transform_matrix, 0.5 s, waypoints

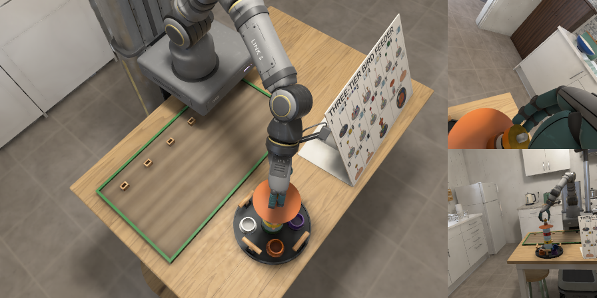R 527 -217 268, 0 0 -100, 41 -91 0, 34, tips 13 16 105, 20 62 105, 5 63 105. Base. Camera 652 -477 1001, -35 32 -88, 76 64 -7
matrix: 0.910 0.414 -0.004 0.527 0.414 -0.910 0.003 -0.217 -0.003 -0.005 -1.000 0.268; gripper: 0.034; thumb: 0.013 0.016 0.105; index: 0.020 0.062 0.105; middle: 0.005 0.063 0.105
base: 0.000 0.000 0.000

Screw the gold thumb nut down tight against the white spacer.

matrix: 0.249 0.968 0.000 0.526 0.968 -0.249 0.003 -0.216 0.003 -0.001 -1.000 0.269; thumb: 0.013 0.015 0.105
